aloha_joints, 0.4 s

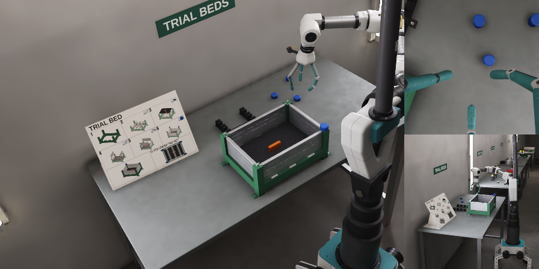R joints 112 58 -100 104 -85 87 -28, 531 -237 138, 15 2 -99, -29 -96 -6, 74, tips 0 -44 199, 37 21 199, -37 21 199. Torso joints 305. Base. Camera -549 1071 1368, 63 -42 -66, -65 -75 -14
[1.960, 1.020, -1.745, 1.820, -1.484, 1.511, -0.486, 0.42, 0.000, -0.044, 0.199, 0.037, 0.021, 0.199, -0.037, 0.021, 0.199, 0.305, 0.000, 0.000, 0.000]

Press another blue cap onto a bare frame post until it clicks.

[1.827, 0.911, -1.807, 1.474, -1.457, 1.487, -0.590, 0.42, 0.000, -0.043, 0.199, 0.037, 0.021, 0.199, -0.038, 0.021, 0.199, 0.308, 0.000, 0.000, 0.000]
